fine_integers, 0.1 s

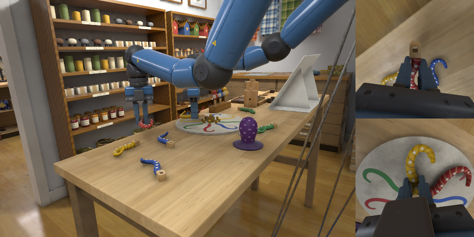R 594 31 37, 0 0 -100, 73 -68 0, 18. L 569 299 74, 0 1 -100, -49 -87 0, 18. Base. Camera -167 661 285, 79 -56 -25, -59 -81 -5
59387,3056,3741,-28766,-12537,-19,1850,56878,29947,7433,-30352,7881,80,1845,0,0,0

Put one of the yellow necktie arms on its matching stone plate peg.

59411,3086,3451,-28764,-12535,-67,15,56879,29956,7425,-30354,7883,84,27,-2,2,-2
